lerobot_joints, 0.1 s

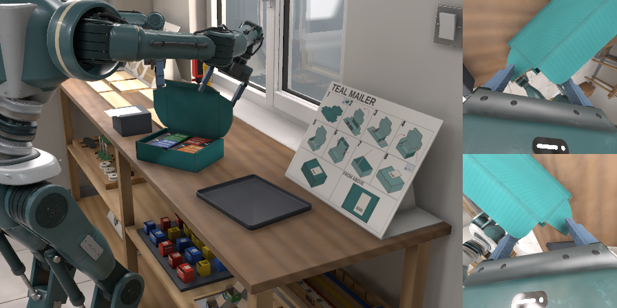R joints 80 27 -80 49 106 -104 -28, 531 -199 203, -41 29 -86, 69 -52 -50, 98. L joints 85 14 -93 59 118 -84 -2, 511 10 206, -33 -36 -87, -61 -63 49, 98. Torso joints 398. Base. Camera -821 -1225 669, 76 55 -36, 58 -81 -1
{"right_j1.pos": 80.0, "right_j2.pos": 27.0, "right_j3.pos": -80.1, "right_j4.pos": 49.4, "right_j5.pos": 105.6, "right_j6.pos": -104.4, "right_j7.pos": -28.4, "right_grip.pos": 89, "left_j1.pos": 85.5, "left_j2.pos": 13.7, "left_j3.pos": -92.8, "left_j4.pos": 58.5, "left_j5.pos": 117.8, "left_j6.pos": -83.7, "left_j7.pos": -1.8, "left_grip.pos": 89, "t1.pos": 397.6, "forward.pos": 0.0, "left.pos": 0.0, "turn_left.pos": 0.0}

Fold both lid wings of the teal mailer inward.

{"right_j1.pos": 78.0, "right_j2.pos": 31.6, "right_j3.pos": -77.7, "right_j4.pos": 55.9, "right_j5.pos": 107.6, "right_j6.pos": -100.3, "right_j7.pos": -16.8, "right_grip.pos": 81, "left_j1.pos": 84.7, "left_j2.pos": 18.4, "left_j3.pos": -91.9, "left_j4.pos": 66.1, "left_j5.pos": 117.7, "left_j6.pos": -77.1, "left_j7.pos": 9.7, "left_grip.pos": 81, "t1.pos": 397.4, "forward.pos": 0.0, "left.pos": 0.0, "turn_left.pos": 0.0}
